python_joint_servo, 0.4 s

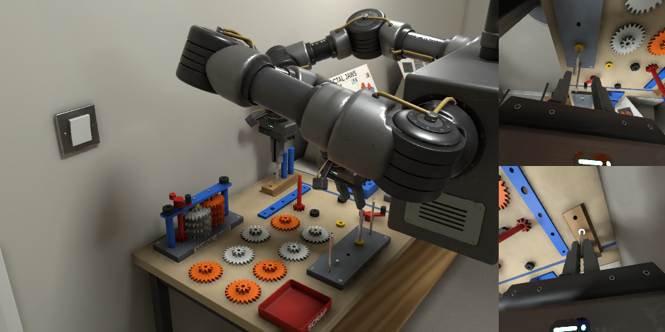R joints 98 12 -120 66 -67 19 -114, 632 -184 896, 0 0 -100, 98 -18 0, 7. L joints 104 5 -110 133 -45 -11 -71, 302 -30 941, -9 -39 -91, 97 -23 0, 35. Torso joints 729. Base. Camera -152 867 1487, 59 -69 -42, -77 -64 -2
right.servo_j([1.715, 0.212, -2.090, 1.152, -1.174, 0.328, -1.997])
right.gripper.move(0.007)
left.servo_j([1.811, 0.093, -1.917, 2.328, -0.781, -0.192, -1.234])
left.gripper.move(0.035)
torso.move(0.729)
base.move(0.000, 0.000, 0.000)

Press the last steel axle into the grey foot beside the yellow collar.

right.servo_j([1.827, 0.226, -2.055, 1.214, -1.255, 0.384, -1.986])
right.gripper.move(0.000)
left.servo_j([1.846, 0.213, -2.005, 2.229, -0.868, -0.086, -1.277])
left.gripper.move(0.039)
